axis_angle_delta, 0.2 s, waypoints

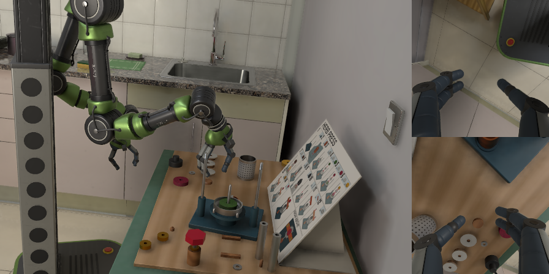R 434 -398 903, -1 -1 -100, -96 -28 2, 53, tips 0 -36 145, 12 35 147, -12 34 147. L 232 228 641, 24 1 -97, -97 -5 -25, 59, tips 0 39 145, 12 -37 146, -12 -37 146. Base. Camera 5 -1633 1500, 28 89 -35, 96 -27 9

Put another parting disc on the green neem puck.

right position: 0.5 9.2 -1.0; rotation: 0.11 -0.02 0.99 4.5; gripper: 5.2; thumb: 0.0 0.0 0.0; index: 0.0 0.0 0.0; middle: 0.0 -0.1 0.0
left position: 0.0 0.0 0.0; rotation: -0.55 0.58 -0.60 0.5; gripper: 6.0; thumb: 0.0 0.1 0.1; index: 0.0 0.0 0.0; middle: 0.0 0.0 0.0
base: 0.0 0.0 0.0
